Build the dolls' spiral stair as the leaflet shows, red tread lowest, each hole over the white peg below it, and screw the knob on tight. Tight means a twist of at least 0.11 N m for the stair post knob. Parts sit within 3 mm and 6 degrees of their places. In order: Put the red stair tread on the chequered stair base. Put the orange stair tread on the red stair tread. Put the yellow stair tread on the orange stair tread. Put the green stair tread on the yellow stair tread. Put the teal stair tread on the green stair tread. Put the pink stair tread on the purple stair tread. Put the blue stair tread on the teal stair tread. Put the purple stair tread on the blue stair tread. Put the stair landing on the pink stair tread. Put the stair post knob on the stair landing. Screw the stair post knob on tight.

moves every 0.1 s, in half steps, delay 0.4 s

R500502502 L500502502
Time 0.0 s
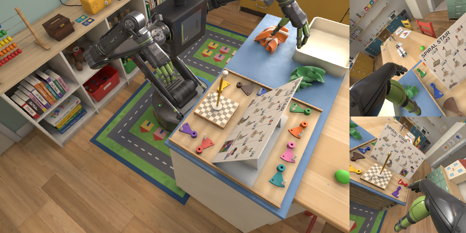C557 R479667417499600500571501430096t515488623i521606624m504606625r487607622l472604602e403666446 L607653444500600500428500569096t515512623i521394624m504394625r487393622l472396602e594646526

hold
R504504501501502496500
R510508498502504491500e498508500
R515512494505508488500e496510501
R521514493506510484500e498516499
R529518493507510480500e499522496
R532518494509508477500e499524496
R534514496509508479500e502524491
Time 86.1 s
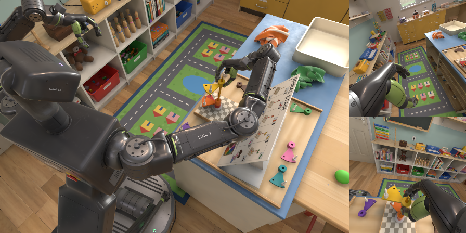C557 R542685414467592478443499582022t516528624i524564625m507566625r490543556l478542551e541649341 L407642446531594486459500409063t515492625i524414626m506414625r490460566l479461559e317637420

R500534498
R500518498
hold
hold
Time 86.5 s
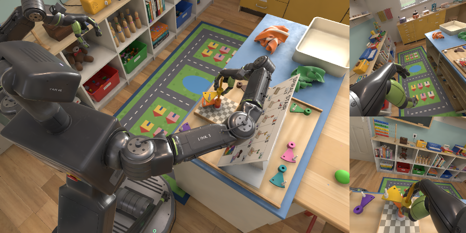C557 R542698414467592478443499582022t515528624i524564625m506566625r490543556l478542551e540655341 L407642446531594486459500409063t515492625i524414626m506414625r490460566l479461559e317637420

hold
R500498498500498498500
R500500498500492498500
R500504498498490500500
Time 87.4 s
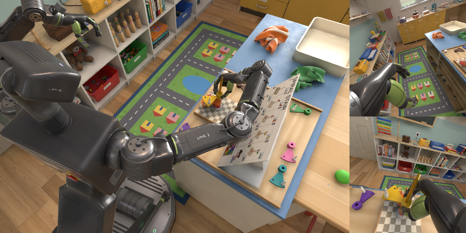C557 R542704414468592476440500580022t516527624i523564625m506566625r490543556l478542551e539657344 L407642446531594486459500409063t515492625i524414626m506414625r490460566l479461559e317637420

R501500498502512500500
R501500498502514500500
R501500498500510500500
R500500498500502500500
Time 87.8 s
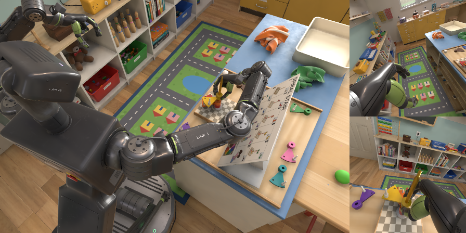C557 R542706414468592475440501580022t515527624i523564625m506565625r490543556l478542551e538658344 L407642446531594486459500409063t515492625i524414626m506414625r490460566l479461559e317637420

R500502498500494500500
R500504500500488500500
R500504500500488500500
R500506498
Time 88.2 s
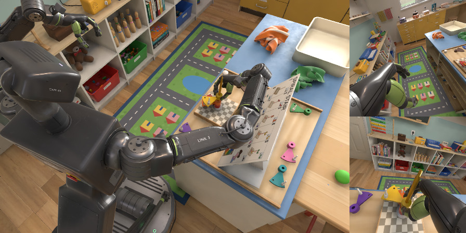C557 R542706414467592478446500584022t515527624i523564625m506566625r490543556l478542551e540658340 L407642446531594486459500409063t515492625i524414626m506414625r490460566l479461559e317637420

R500510498
R500512498
R500510498t499512497i499493498
R500510498
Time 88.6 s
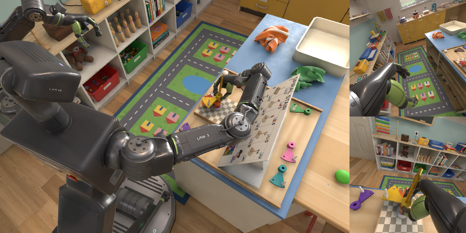C557 R542707414468592476441500581022t515527624i523564625m506565625r490543556l478542551e538658343 L407642446531594486459500409063t515492625i524414626m506414625r490460566l479461559e317637420

R500510498
R501508498
R501506498
hold
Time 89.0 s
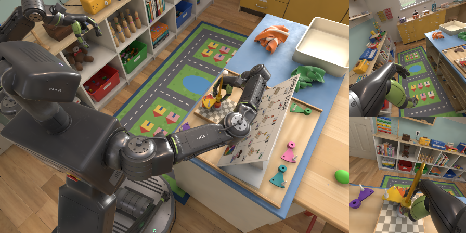C557 R542710414468592476440500580022t515527624i523564625m506565625r490543556l478542551e538659344 L407642446531594486459500409063t515492625i524414626m506414625r490460566l479461559e317637420

hold
R500500498
hold
Rt500506499i499496499m500497499
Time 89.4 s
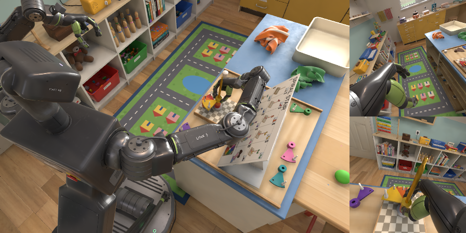C557 R542712414468592476440500580022t514527624i523564625m506566625r490543556l478542551e537660344 L407642446531594486459500409063t515492625i524414626m506414625r490460566l479461559e317637420

R500498498t501500500i500501500m500499500
R500496498t500498500i500502500m500502500
Rt500496500i500504500m500504500
R500494498t500490500i500512500m500511500r500499502l500499501
R500490498i500512500m500510500r501496503l501497503
R498478499i500508500r500499505l500499504
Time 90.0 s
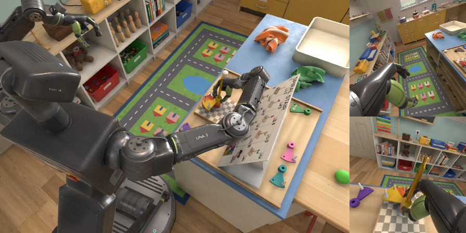C557 R542712414468592476440500580024t515526624i523565626m506566625r490543556l478542551e537660344 L407642446531594486459500409063t515492625i524414626m506414625r490460566l479461559e317637420

R498460499t500498500m500502500r500499504l500499503e507476494
R500448498r500500507l500499506e507474494
R500446498r500499505e505476497
R497460497r500500504l501500504e504486499
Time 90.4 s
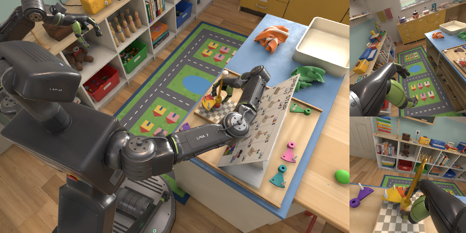C557 R542711414468592476440500580044t515517624i524576626m506577625r490541558l478540553e538660344 L407642446531594486459500409063t515492625i524414626m506414625r490460566l479461559e317637420

R497480497
R500494498
hold
hold
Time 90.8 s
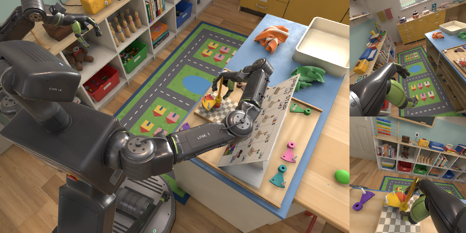C557 R542701414468592476440500580046t515516624i523577626m506577625r490540565l478539559e539655343 L407642446531594486459500409063t515492625i524414626m506414625r490460566l479461559e317637420

R505478497500506500500
R515458494500516498500
R529452493501534498500
R541456490501548498500
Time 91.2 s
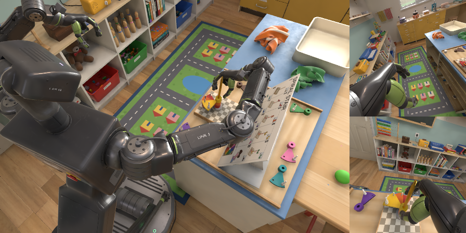C557 R542700414468592476440500580046t515516624i523577626m506577625r490541566l479539560e540655343 L407642446531594486459500409063t515492625i524414626m506414625r490460566l479461559e317637420

R547458488501556498500
R547460490501558498500
R546462486500558498500
R543460483500558498500e511474437
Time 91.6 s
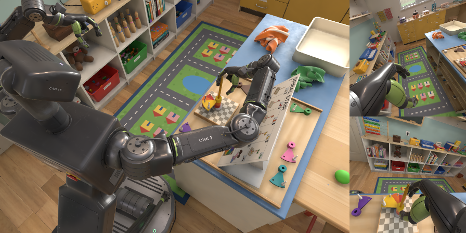C557 R547692413466592482456501590046t515516624i523577626m506577625r490541566l479539560e542652337 L407642446531594486459500409063t515492625i524414626m506414625r490460566l479461559e317637420

R537458476500556498500
R533456469500556498500
R526456463500558498500
R518458458500558498500
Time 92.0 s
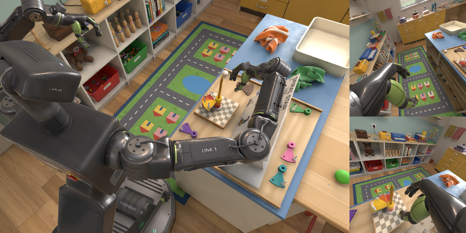C557 R557684412463593498498501600046t515516624i523577626m506577625r490541566l479539560e545649323 L407642446531594486459500409063t515492625i524414626m506414625r490460566l479461559e317637420

R511460452500558498500
R504460450500556498500
R501460448500556500500
R501460446498552500500
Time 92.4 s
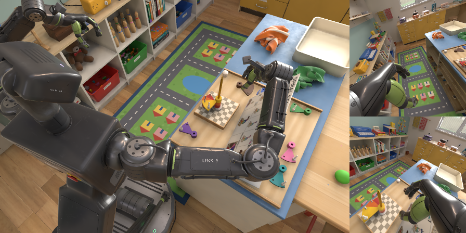C557 R564675405468594514540501592046t515516624i523577626m506577625r490541566l479539560e546644308 L407642446531594486459500409063t515492625i524414626m506414625r490460566l479461559e317637420

R500464451498534500500
R499472461498516500500
R499484478
hold
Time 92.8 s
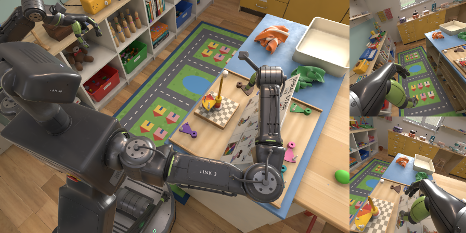C557 R566667395478594526574500567046t515516624i523577626m506577625r490541566l479539560e544641295 L407642446531594486459500409063t515492625i524414626m506414625r490460566l479461559e318637420

hold
R500498500500500500500
hold
R498496499 B498495504
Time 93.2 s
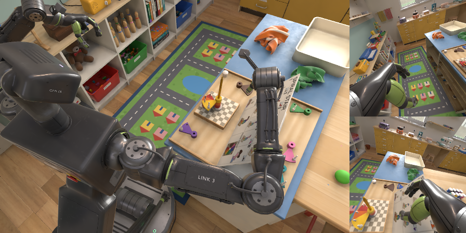C557 R566662388481594527582500558046t515516624i523577626m506577625r490541566l479539560e543639289 L407642446531594486459500409063t515492625i524414626m506414625r490460566l479461559e318637420

B494487510
B489478518
B485469525
B482460531
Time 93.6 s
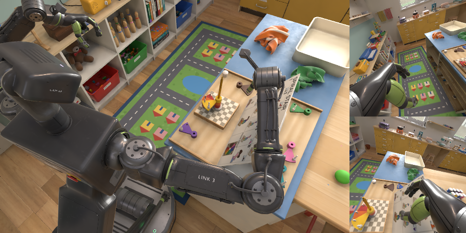C557 R567662388481594527582500558046t515516624i523577626m506577625r490541566l479539560e543639289 L407642446531594486459500409063t515492625i524414626m506414625r490460566l479461559e318637420

B479453536
B477448541
B475444545
B474440547
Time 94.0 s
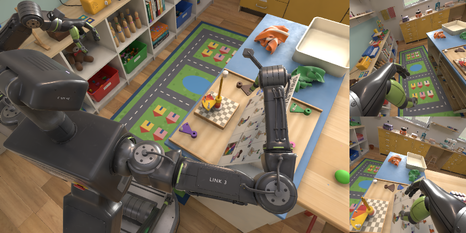C557 R570661389479594526578500563046t515516624i523577626m506577625r490541566l479539560e551639288 L407642436532594488465500406063t515492625i524414626m506414625r490460566l479461559e319637408

B473438548
B473438549
B474439548
B475441546
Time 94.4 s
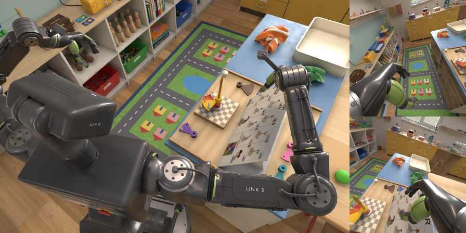C557 R578662390476594523569500572046t515516624i523577626m506577625r490541566l479539560e571639287 L411642416533594492477500403063t515492625i524414626m506414625r490460566l479461559e327637378

B476446543
B478451539
B481457534
B484465528
